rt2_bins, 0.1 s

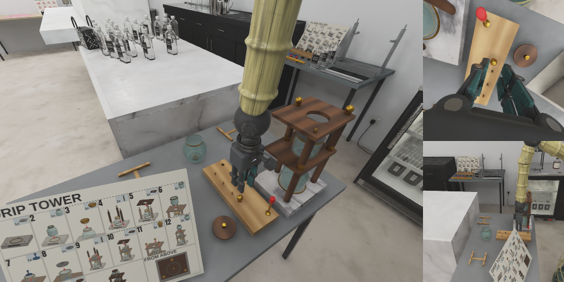R 592 -310 895, 0 -1 -100, 44 90 -1, 27. Camera 480 78 1382, 39 -67 -64, -87 -50 0

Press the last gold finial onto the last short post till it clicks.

0 128 128 115 128 128 128 193
